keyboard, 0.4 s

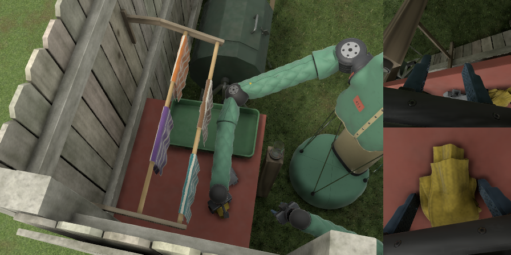R -1 1807 377, 3 100 -5, -84 0 -55, 91. L 275 1765 351, -28 87 40, -82 0 -57, 49. Base. Camera 1820, -7 91 41, 100 8 0

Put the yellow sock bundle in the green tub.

R> a1 x5
